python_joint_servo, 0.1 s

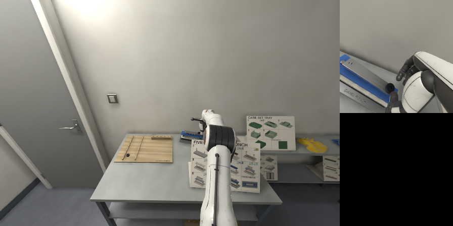R joints 30 44 67 -10 37 -9, 769 -382 105, 0 0 -100, 86 -50 0, 21, tips 23 35 156, 24 92 157, 9 62 105, -14 57 94, -31 55 84. Torso joints 510. Base. Camera 29 130 756, 85 -24 -46, -27 -96 0
arm.servo_j([0.519, 0.771, 1.165, -0.178, 0.653, -0.153])
arm.gripper.move(0.021)
arm.move_thumb(0.023, 0.035, 0.156)
arm.move_index(0.024, 0.092, 0.157)
arm.move_middle(0.009, 0.062, 0.105)
arm.move_ring(-0.014, 0.057, 0.094)
arm.move_little(-0.031, 0.055, 0.084)
torso.move(0.510)
base.move(0.000, 0.000, 0.000)

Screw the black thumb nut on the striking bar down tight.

arm.servo_j([0.513, 0.767, 1.174, -0.189, 0.643, -0.133])
arm.gripper.move(0.005)
arm.move_thumb(0.025, 0.045, 0.154)
arm.move_ring(-0.014, 0.057, 0.093)
arm.move_little(-0.030, 0.056, 0.084)
